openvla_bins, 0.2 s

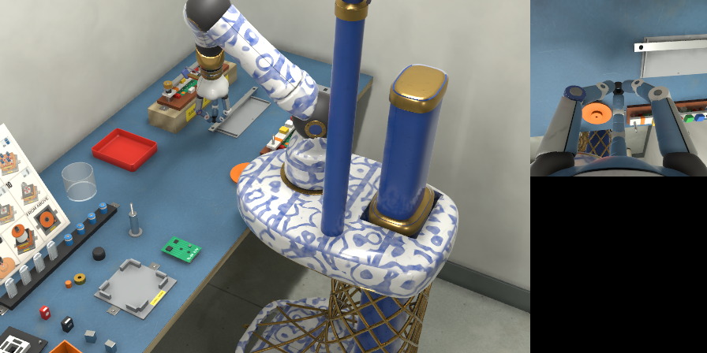R -142 -169 2011, 0 70 71, 88 -34 33, 12, tips 0 -15 146, 13 7 146, -12 6 146. Base. Camera 1275, 0 -77 -64

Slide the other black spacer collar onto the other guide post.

164 133 122 127 116 118 0 128 128 128 128 128 128 128 128 128 128 128 128
